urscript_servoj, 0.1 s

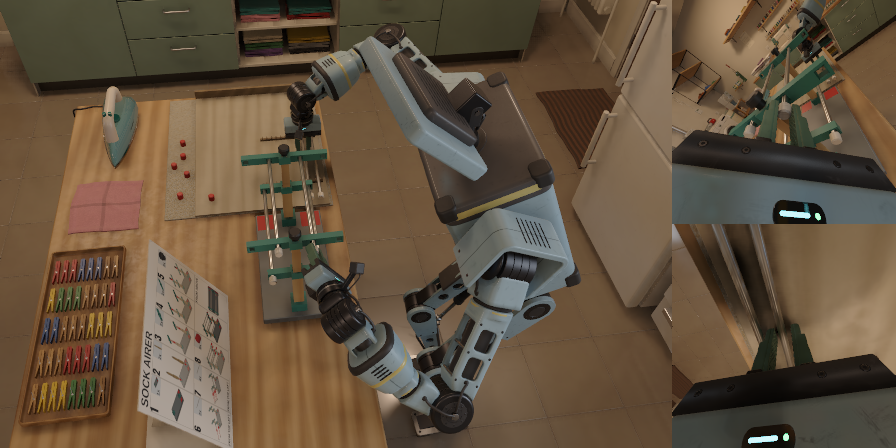R joints 118 80 -112 101 -93 70 -70, 426 -491 25, 0 1 -100, 100 3 0, 21. L joints 49 36 -10 122 -76 63 -92, 452 120 271, 18 -98 -11, -57 -2 -82, 17. Torso joints 418. Base. Camera 532 995 1384, -9 -65 -76, -99 13 2
servoj([2.0529, 1.3906, -1.9542, 1.7680, -1.6257, 1.2300, -1.2175]) # right
rq_move(207) # right
servoj([0.8622, 0.6208, -0.1717, 2.1301, -1.3284, 1.0952, -1.6088]) # left
rq_move(216) # left
set_torso([0.418])
set_base([0.000, 0.000, 0.0000])

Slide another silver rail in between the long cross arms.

servoj([0.8765, 0.6106, -0.1896, 2.1241, -1.3371, 1.0955, -1.6058]) # left
rq_move(255) # left
set_base([0.000, 0.000, 0.0003])
